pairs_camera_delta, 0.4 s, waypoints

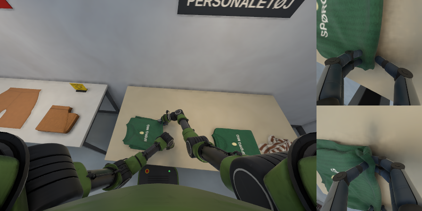R 32 169 1052, -33 48 81, 94 24 24, 0, tips 0 -8 142, 12 9 145, -12 9 145. L 30 350 945, -40 46 79, 91 28 30, 28, tips 0 22 143, 12 -24 145, -12 -23 145. Base. Head 0 57. Camera 1809, 0 -54 -84

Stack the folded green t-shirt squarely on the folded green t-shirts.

R: position x=+0 y=+0 z=+0 thumb thumb_x=+0 thumb_y=+22 thumb_z=-13 index index_x=+0 index_y=-18 index_z=-9 middle middle_x=+0 middle_y=-18 middle_z=-9 | L: position x=-4 y=+1 z=+2 grip=-28 thumb thumb_x=+0 thumb_y=-22 thumb_z=-7 index index_x=+0 index_y=+21 index_z=-5 middle middle_x=+0 middle_y=+21 middle_z=-5 | base forward=+0 left=+0 turn_left=+0.0 | head pan=-0.1 tilt=+0.1
